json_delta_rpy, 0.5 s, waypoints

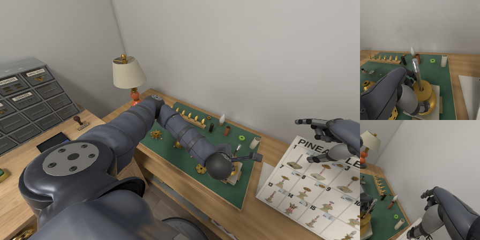R 501 -91 319, 36 35 -87, 61 61 50, 63, tips 15 -6 124, 15 100 125, 6 43 75, -10 40 66, -22 39 60. L 455 45 100, 29 -38 -88, -80 -60 0, 37, tips 15 -12 124, 15 -84 125, 6 -45 63, -10 -43 56, -22 -41 51. Base. Camera 113 51 612, 55 44 -71, 63 -78 0

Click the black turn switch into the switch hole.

{"right": {"position": {"x": -16.2, "y": 16.6, "z": -41.3}, "rotation": {"roll": 0.4, "pitch": 3.6, "yaw": 0.4}, "grip": 0.48, "thumb": {"thumb_x": 0.1, "thumb_y": 10.6, "thumb_z": 0.2}, "index": {"index_x": 0.1, "index_y": -12.1, "index_z": 0.2}, "middle": {"middle_x": 0.0, "middle_y": 0.0, "middle_z": -0.1}, "ring": {"ring_x": 0.0, "ring_y": 0.1, "ring_z": -0.1}, "little": {"little_x": 0.2, "little_y": 0.0, "little_z": -0.2}}, "left": {"position": {"x": -10.0, "y": 21.7, "z": 36.5}, "grip": 0.55, "thumb": {"thumb_x": -0.1, "thumb_y": 10.4, "thumb_z": 0.0}, "index": {"index_x": -0.1, "index_y": -8.9, "index_z": 0.0}, "middle": {"middle_x": 0.0, "middle_y": 0.7, "middle_z": 8.3}, "ring": {"ring_x": 0.1, "ring_y": 1.9, "ring_z": 5.2}, "little": {"little_x": 0.4, "little_y": 1.6, "little_z": 5.1}}}
